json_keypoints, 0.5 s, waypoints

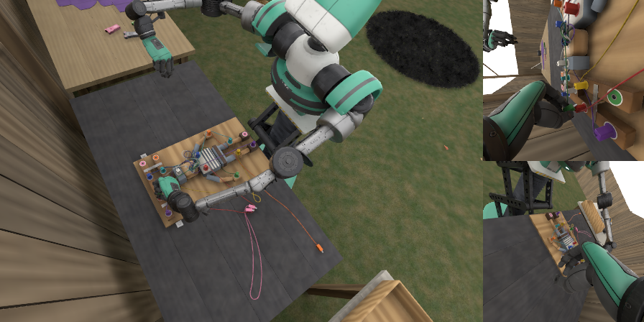R 453 -345 225, 19 8 -98, -39 92 0, 11, tips 22 31 124, 21 63 126, 5 50 120, -9 33 67, -20 34 60. L 683 45 73, 61 -37 -70, 52 86 -1, 1, tips 22 -36 125, 20 -60 127, 5 -44 116, -9 -33 67, -20 -34 60. Base. Camera 671 409 928, -34 -33 -88, -83 55 12
{"right": {"points": [430.3, -354.4, 342.3, 459.1, -358.8, 224.9, 447.1, -330.3, 224.9], "thumb": [22.1, 30.8, 124.5], "index": [21.1, 63.3, 125.8], "middle": [4.8, 50.4, 119.9], "ring": [-9.1, 32.6, 66.9], "little": [-19.7, 34.1, 60.1]}, "left": {"points": [610.2, 89.7, 157.7, 688.2, 54.0, 73.1, 677.6, 36.4, 73.2], "thumb": [22.2, -36.4, 125.0], "index": [20.1, -59.7, 127.0], "middle": [4.9, -44.1, 115.9], "ring": [-8.9, -32.9, 66.9], "little": [-19.7, -34.5, 60.2]}, "base": [0.0, 0.0, 0.000]}

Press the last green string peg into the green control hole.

{"right": {"points": [431.4, -354.8, 341.6, 460.2, -359.3, 224.2, 448.0, -330.4, 224.2], "thumb": [22.0, 30.9, 124.5], "middle": [4.7, 50.2, 120.3], "ring": [-9.4, 32.5, 66.8], "little": [-19.1, 34.2, 60.2]}, "left": {"points": [610.7, 89.3, 155.0, 688.5, 53.8, 70.2, 678.0, 36.4, 70.3], "thumb": [22.6, -35.2, 124.0], "index": [20.2, -52.7, 124.7], "middle": [3.9, -46.9, 117.5], "ring": [-8.8, -32.9, 67.5], "little": [-19.1, -34.5, 60.2]}, "base": [0.1, -0.1, 0.000]}
